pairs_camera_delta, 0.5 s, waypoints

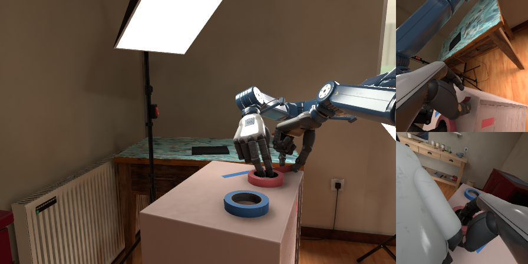R 231 122 955, 27 96 -1, -39 10 -92, 42, tips 21 35 177, 34 98 178, 9 98 178, -14 57 94, -30 56 85. L 324 113 1018, -26 96 6, 43 17 -89, 25, tips 21 -35 176, 22 -99 179, 9 -62 105, -14 -57 94, -30 -55 85. Camera 1177, -1 -98 -19

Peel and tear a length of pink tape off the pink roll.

R: position x=-10 y=+0 z=+2 rotation rx=-0.1 ry=-12.3 rz=-2.2 grip=-10 thumb thumb_x=+0 thumb_y=+6 thumb_z=+0 index index_x=+0 index_y=-6 index_z=+0 middle middle_x=+0 middle_y=-5 middle_z=+1 ring ring_x=+0 ring_y=+0 ring_z=+0 little little_x=+0 little_y=+0 little_z=+0 | L: position x=+1 y=+0 z=-1 rotation rx=-0.4 ry=-3.5 rz=-0.1 grip=-18 thumb thumb_x=+0 thumb_y=-13 thumb_z=+0 index index_x=+0 index_y=+12 index_z=+0 middle middle_x=+0 middle_y=+0 middle_z=+0 ring ring_x=+0 ring_y=+1 ring_z=-1 little little_x=+0 little_y=+0 little_z=+0
